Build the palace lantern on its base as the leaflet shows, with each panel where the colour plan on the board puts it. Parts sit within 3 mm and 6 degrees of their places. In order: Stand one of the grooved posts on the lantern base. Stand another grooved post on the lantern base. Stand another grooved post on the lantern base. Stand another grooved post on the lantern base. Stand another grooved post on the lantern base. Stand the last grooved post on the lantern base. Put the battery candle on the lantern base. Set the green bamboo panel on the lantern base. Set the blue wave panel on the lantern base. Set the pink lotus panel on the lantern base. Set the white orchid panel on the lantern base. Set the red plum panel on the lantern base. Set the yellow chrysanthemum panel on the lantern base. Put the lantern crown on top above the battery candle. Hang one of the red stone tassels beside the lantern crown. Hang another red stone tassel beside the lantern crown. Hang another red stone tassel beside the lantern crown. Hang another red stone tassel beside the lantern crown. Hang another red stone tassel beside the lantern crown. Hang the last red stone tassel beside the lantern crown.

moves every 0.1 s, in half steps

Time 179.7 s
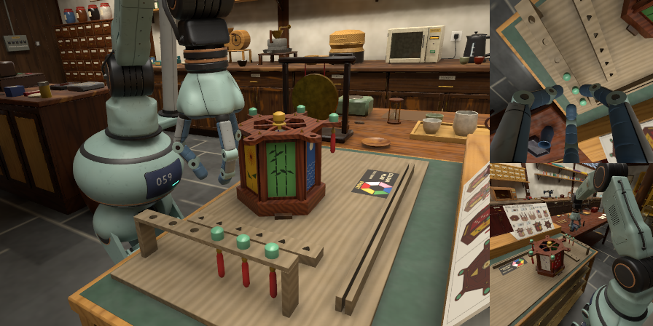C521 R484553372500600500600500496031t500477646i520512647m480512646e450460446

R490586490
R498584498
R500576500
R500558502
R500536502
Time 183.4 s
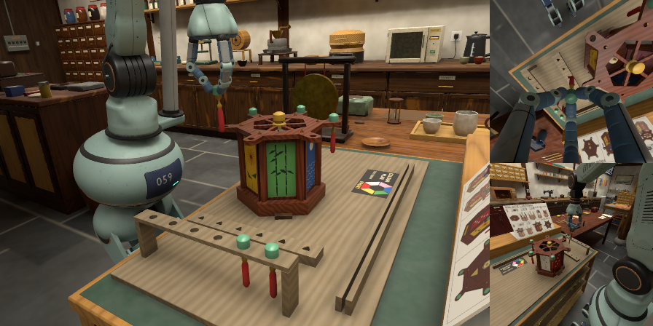C521 R484526427500600498600500496015t500484646i513507646m486507646e432435488

R503496603
R505500595
R503504582
R502510560
R500516531
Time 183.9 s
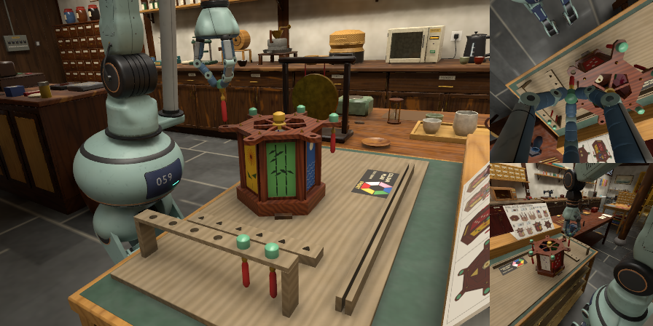C521 R484528448500600498600500496015t500484646i513507646m486507646e422433499

R501516513
hold
hold
hold
hold
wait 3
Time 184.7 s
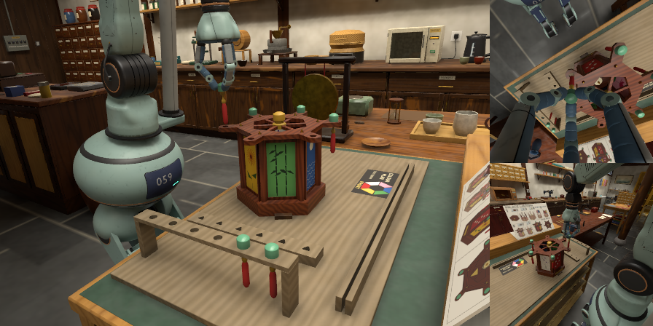C521 R484529449500600499600500496015t500484646i513507646m486507646e422433499

R500506502500500502500
R501514504497500504500
R502522502
R502530500
R500546500
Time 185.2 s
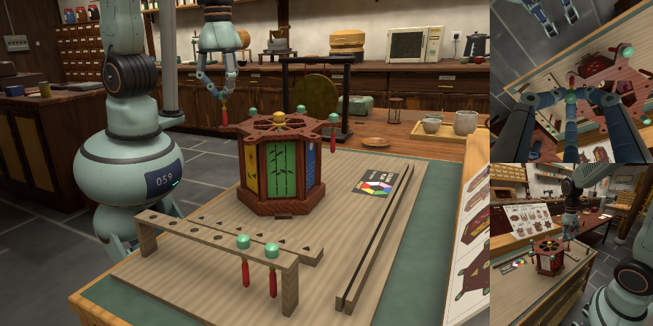C521 R485535449499600498600501496015t500484646i513507646m486507646e423433497

R500562500
R500564500500500500500
R500556500
R500540500
R500524500
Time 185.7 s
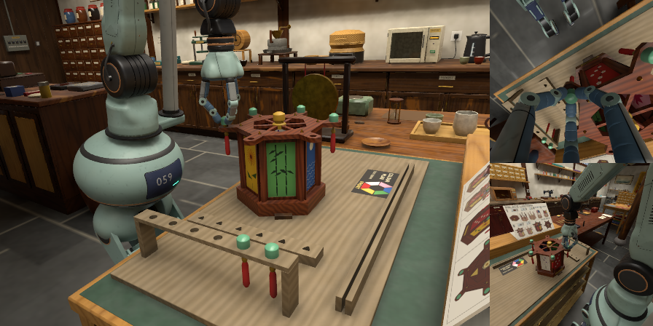C521 R485549449498600498600502496015t500484646i513507646m486507646e430435492

R498512502
hold
hold
hold
R500498500t500510495i488491493m514493492
Rt500504499i496497498m505498498
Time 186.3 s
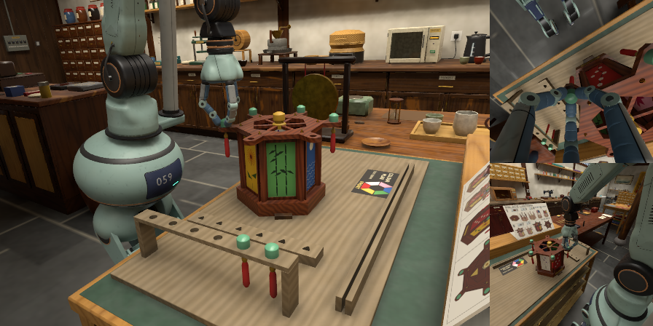C521 R484550449499600498600501496015t500484646i513507646m486507646e431435492

R500496500t500499500i501501500m499501500
R500494500t500497500i502502500m497502500
R500486500t500495500i504502500m496502500
R501474494t500494500i505503500m495503500
R504468468
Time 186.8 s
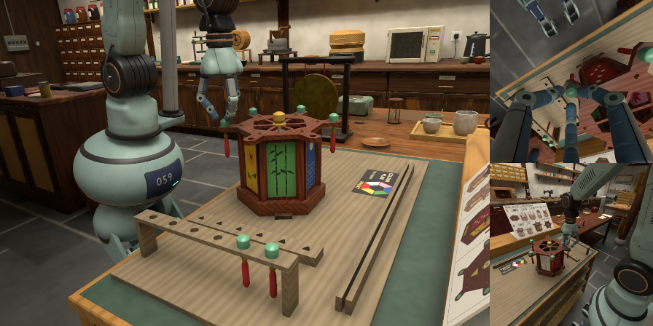C521 R485546448499600498600501496027t500478647i518510646m481510646e429434493

R507470438
R510482410
R511496396
R511502388500500500500
R510504390
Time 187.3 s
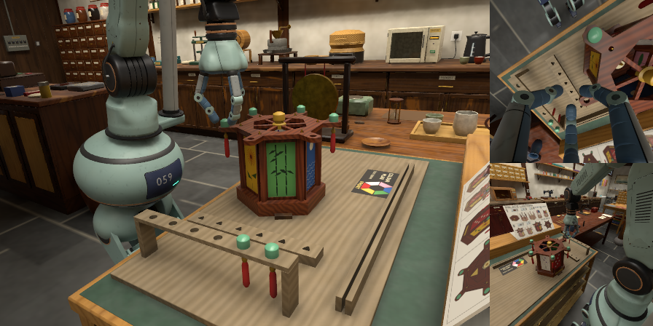C521 R487543422499600499600501496031t500477646i520512646m479511646e438438482

R510504390
R512502390498500498500
R512502390
R511504388
R511506388
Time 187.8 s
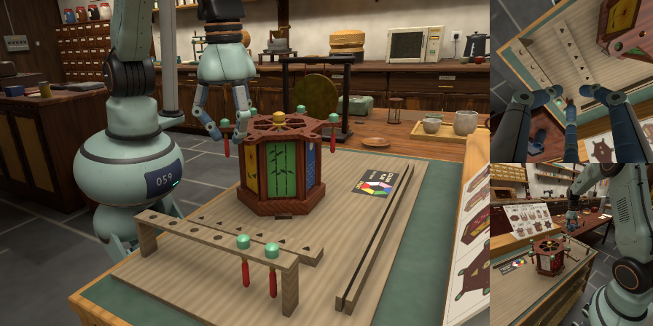C521 R490543392499600500600501496031t500477646i520512646m479511646e447448463

R512508390
R512518394498502498500
R510530400
R509548418
R507564438
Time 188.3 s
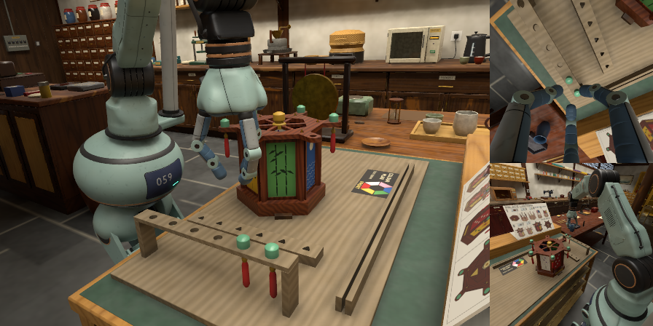C521 R493551367500600500600500495031t500477646i520512646m479511646e454465443

R505578466
R503588486
R500584498
R500574502
R500558502
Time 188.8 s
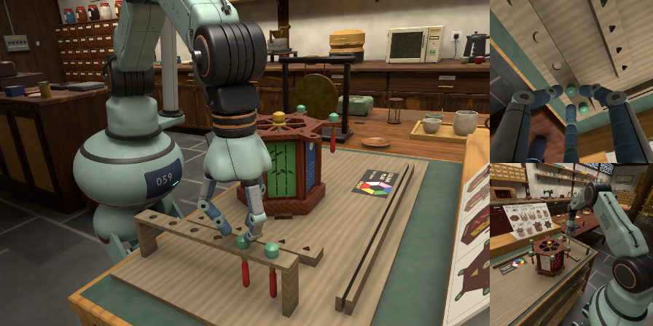C521 R493573364500600500600500495031t500476646i520512646m479511646e457475435

R500536500
R500518500
hold
hold
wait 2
Rt500512500i491494500m509495500
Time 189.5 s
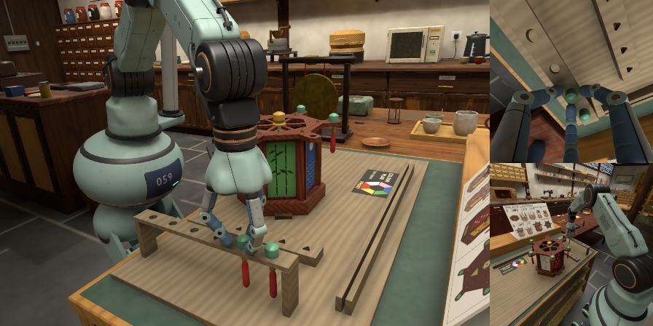C521 R493576364500600499600500495031t500477646i520511646m479511646e457477434

hold
Rt500505500i494496500m507496500
Rt500502498i496498497m504498498
Rt500507495i490494493m509495494
Rt500512493i484492490m515492490
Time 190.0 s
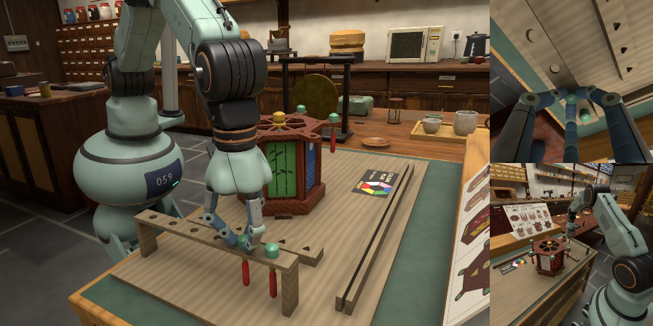C521 R493576364500600499600500495016t500485646i514508646m485508646e457477434

R500494500i485492491
R500482500
R500462500i485491491
R500440500m515492492
R500420500t500511494i484491490m515492491
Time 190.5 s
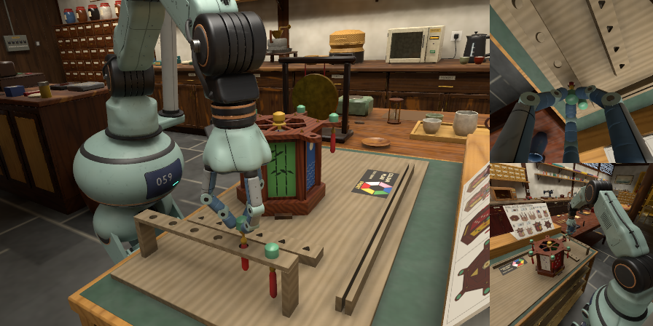C521 R493566364500600499600500495015t500485645i514508645m486507645e456474436

R500404500m516492491
R500398508
R503402525
R506414550
R507436575
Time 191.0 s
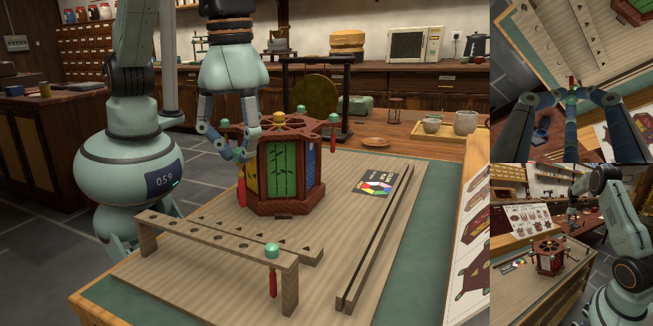C521 R494541372500600499600500495015t500485645i514508645m485507645e453463445

R510450592
R510460598
R512464602
R510466602
R510468600
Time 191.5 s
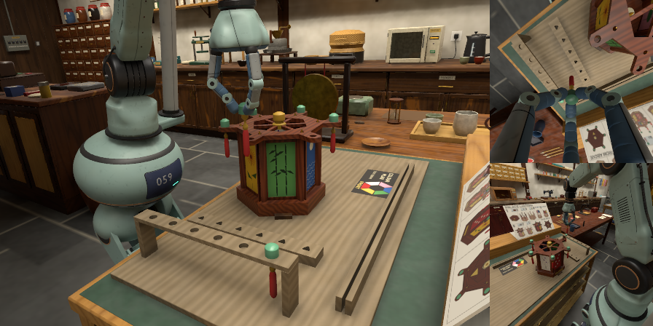C521 R497530398500600498600499495015t500485645i514508645m485507645e448447465

R512470602
R511478596
R509490584
R506504558
R503514533i485490491m516493491
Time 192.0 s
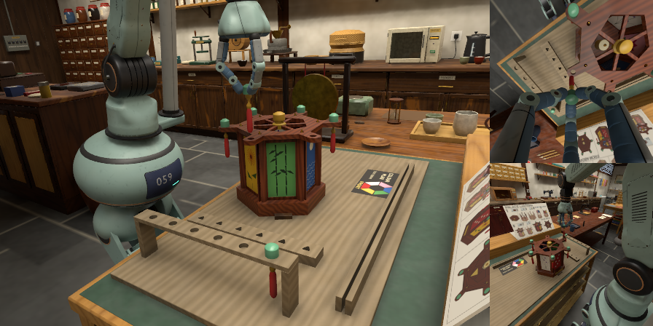C521 R499528420500600498600500495015t500485645i514508645m485507645e441439480

R501516513
R502508502
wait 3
R500500500
hold
hold
R500506502
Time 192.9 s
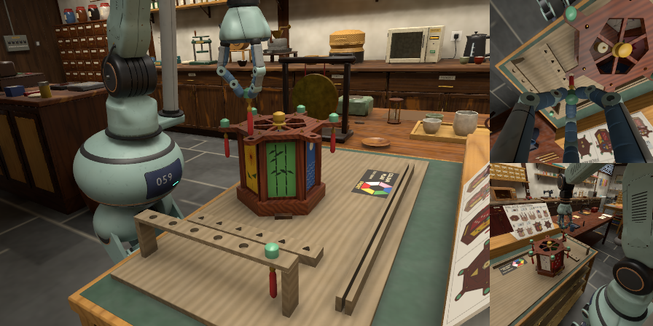C521 R499529420500600499600500495015t500485645i514507645m486507645e441439480

R499514504498500498500
R500522502
R500528500
R500546500
R500562500
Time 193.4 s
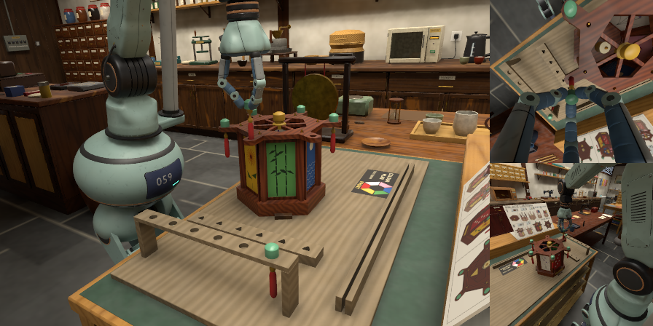C521 R499536421501600499600499495015t500485645i514507645m486507645e442440479

R500566500
R500560500498500500500
R500544500
R498526502
hold
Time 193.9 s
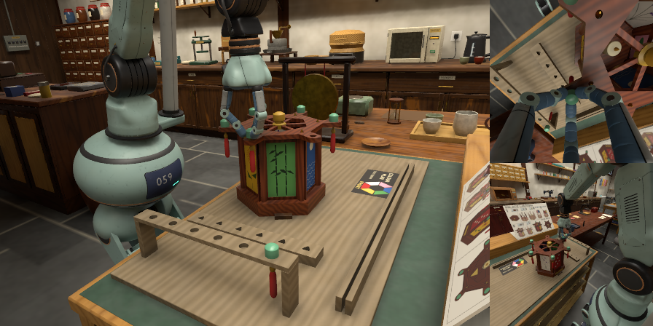C521 R499550421501600498600499495015t500485645i514507645m486507645e446442475

R500502500
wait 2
Rt500508496i488493493m512494493
R500498500t500503499i496497498m504498498
Rt500499500i501501500m499501500
R500496500t500497500i503502500m497502500
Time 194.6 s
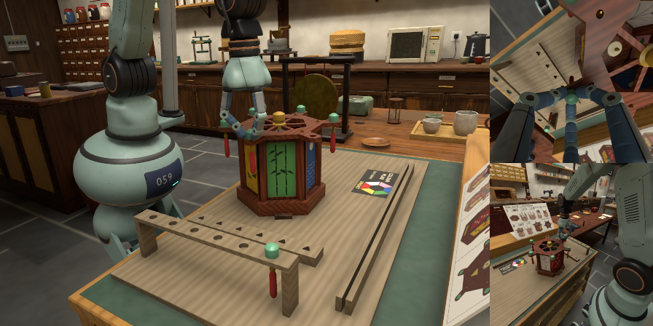C521 R499550421501600498600498495019t500484646i515508646m484508646e446442475

R500486500t500496500i503502500m497502500
R501476496
R501468478t500497500i502501500
R504466452t500497501i502502501m498501501
R506478424i502502501m498502501
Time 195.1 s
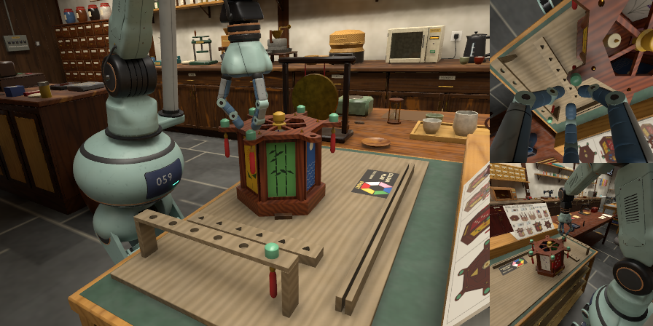C521 R499543414502600498600498495027t500479646i519510646m481510646e446442474

R509494406502500500500t500498501
R509502398
R507502397t500499500
R507502397
R509504396i501500500
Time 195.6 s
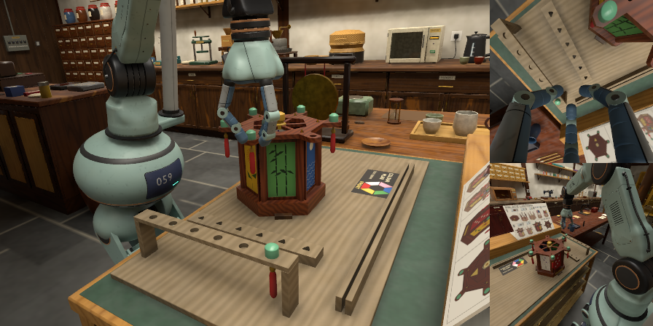C521 R502543387501600499600499495030t500477647i519511646m480511646e453454457

R509508396500500502500
R509514398
R507526406
R507538416
R505554436
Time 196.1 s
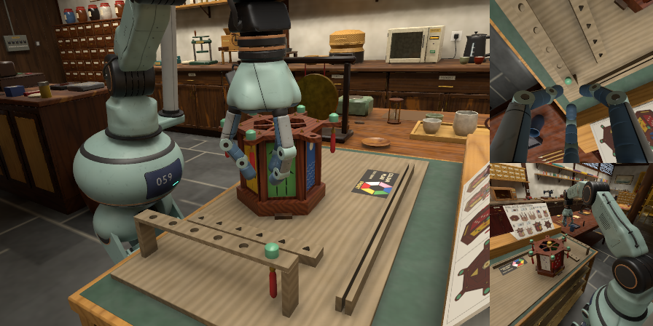C521 R504549361500600500600500495030t500477647i520511647m480511646e459475437

R505568458
R502576478
R502580492
R500578500
R500568500
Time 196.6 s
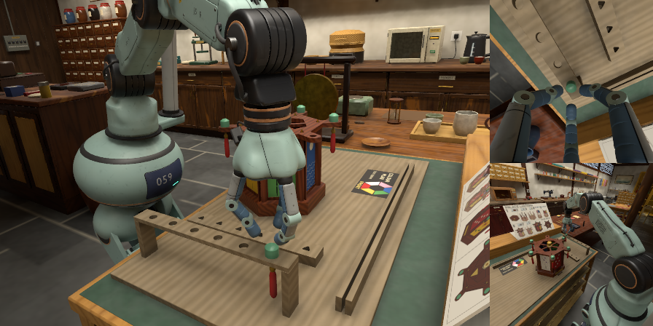C521 R504570357500600500600500495030t500477647i520511647m480511646e462487431

R500550500
R500532502
R500516502
hold
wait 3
Rt500511500i490495500m509495500
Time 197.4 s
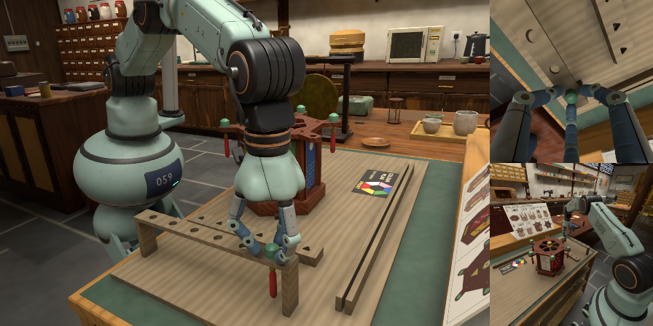C521 R504576357500600499600500495030t500477647i520511647m480511646e462489430

Rt500504499i495498499m504498499
Rt500503500i497498500m503498500
Rt500501499i498499499m501499499
Rt500508497i491495496m509495496
Rt500514495i484491492m516491492
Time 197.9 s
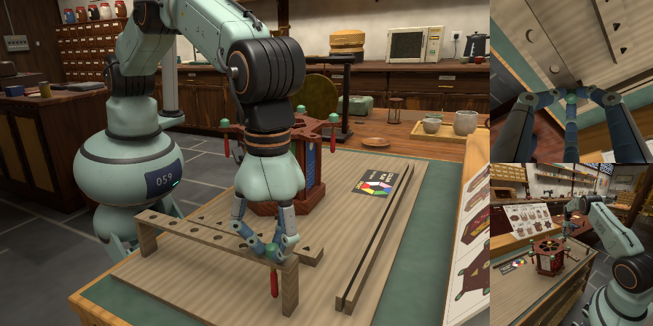C521 R504576357500600499600500495018t500483646i515508646m485509646e462489430

Rt500515493i481489489m519489489
hold
R500494500
R500482498
R500464498
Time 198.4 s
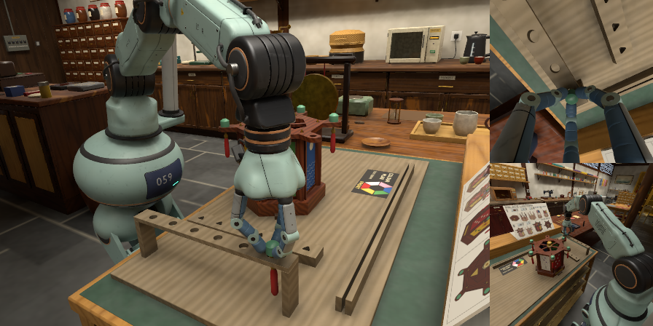C521 R504574357500600499600500495015t500485646i514507646m486508646e462489430

R500442500
R500420500
R500404500
R505398507
R510402522
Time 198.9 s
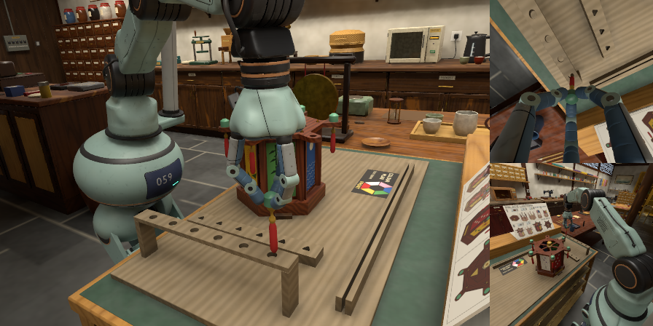C521 R504552358500600499600500495015t500485646i514508646m486508646e460482433

R519416545
R531438568
R538456585
R540466592
R540470592
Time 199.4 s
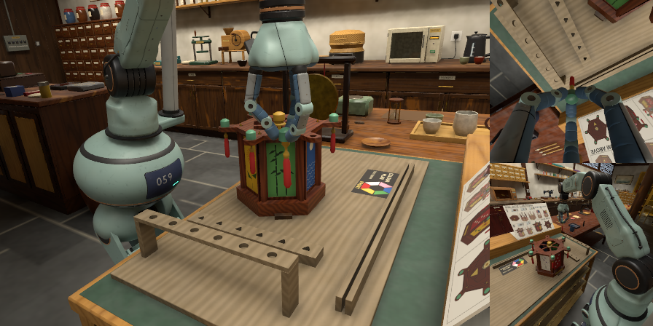C521 R512536376500600499600500495015t500485646i514507646m486508646e461466447

R540470592
R540470592
R540470594i481491489m518490490
R540472594
R540478592
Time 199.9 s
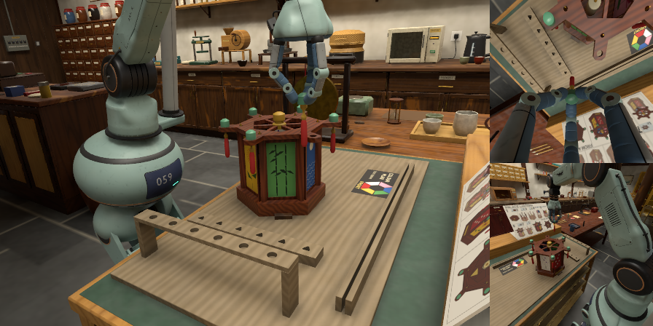C521 R523528402500600498600500495015t500485646i514508646m486508646e461455462

R538486585
R532496574
R524506554
R512514529
R506514511
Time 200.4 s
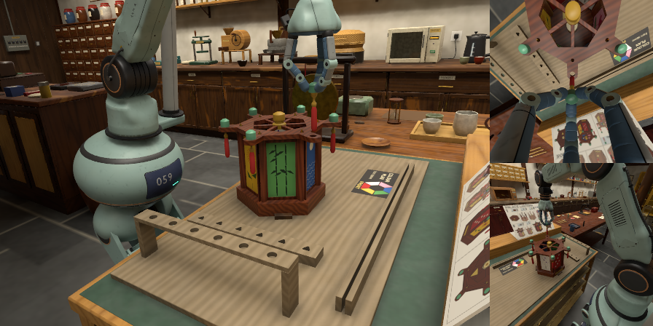C521 R530528419500600499600500495015t500485646i514508646m486508646e461452470

R502508502
hold
R500500500
hold
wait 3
R500506502500500502500
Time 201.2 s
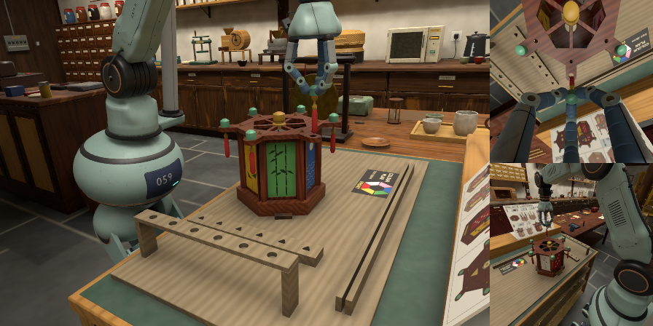C521 R531529419500600499600500495015t500485646i514508646m486508646e461452470

R497514504
R500522502500500502500
R500530500
R500546500
R500562502
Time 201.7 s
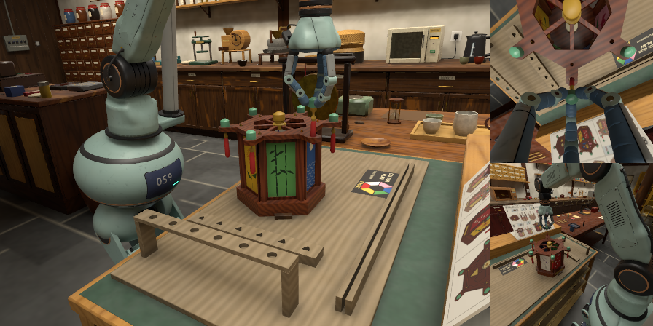C521 R530537419499600499600501495015t500485646i514508646m486508646e463453469

R500564502
R500556500m519491489
R500540500
R500526500
R500512500
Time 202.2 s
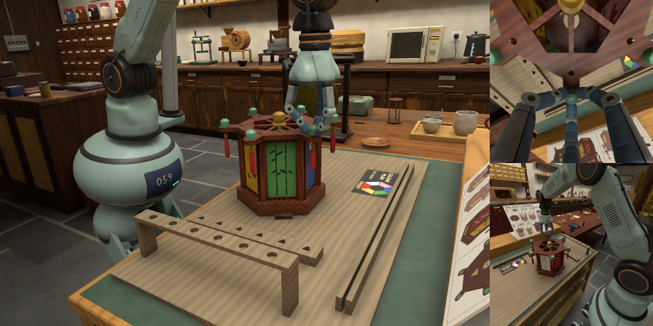C521 R531550419499600499600501495015t500485646i514508646m486508646e466456467

hold
hold
R500498500t500507497i490495495m510495495
Rt500499500i499500500m501500500
R500496500t500498500i502501500m498501500
R500494500t500496500i503502500m497502500
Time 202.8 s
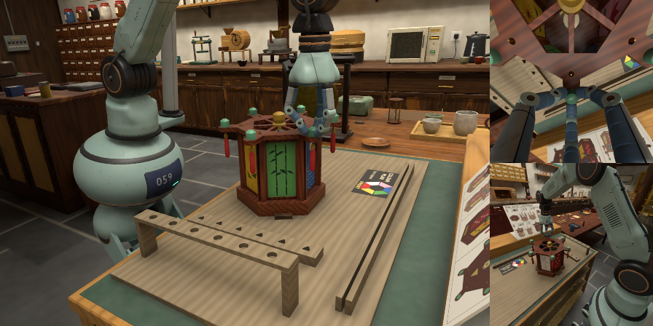C521 R531550419499600499600501495019t500484646i515509647m485509646e466456467

R500486500t500489500i509505500m491505500
R500474500t500479500i519511500m481511500
R498454500i516509500m485509500
R493438496t500489500i510506500m490505500
R471436484
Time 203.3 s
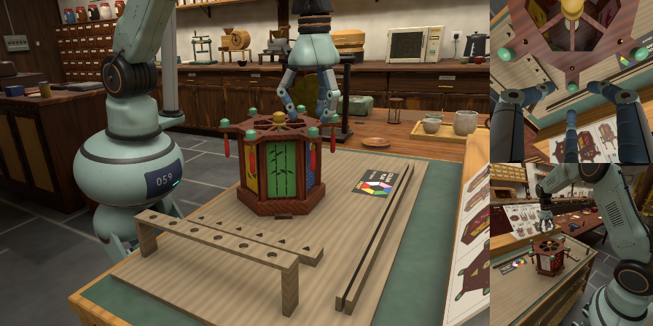C521 R530540419499600499600501495058t500463646i532519646m468519646e463453469

R447446469
R433458460
R427466458
R425470458
R425468456
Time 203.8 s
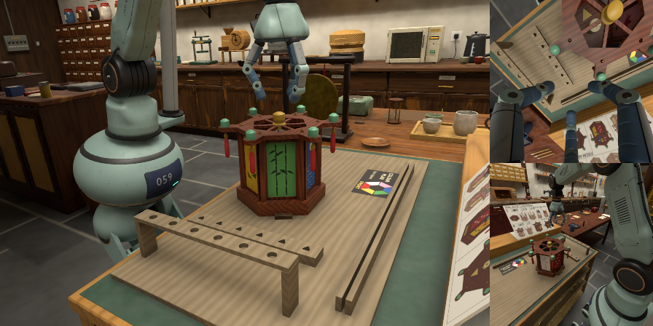C521 R512528409500600499600500495059t500462646i532519647m467519646e453447469

R429472459
R434474462
R453482472
R473488484
R487494493
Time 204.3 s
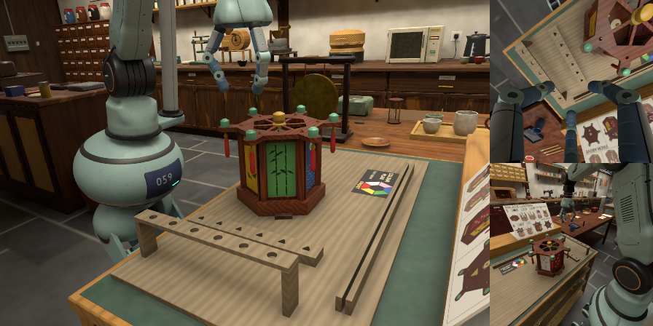C521 R498523401499600499600501495059t500462646i532519647m467519646e446445469

hold
hold
hold
hold
hold
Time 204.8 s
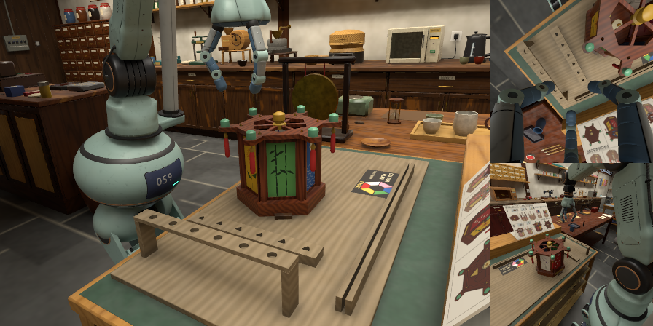C521 R497522400499600499600501495059t500462646i532519647m467519646e446445469

hold
hold
hold
hold
hold
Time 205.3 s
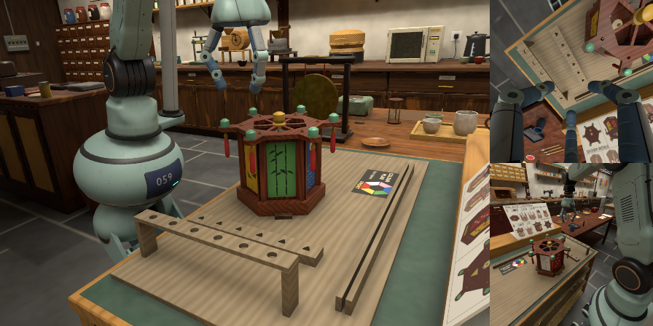C521 R497522400499600499600501495059t500462646i532519647m467519646e446445469

done
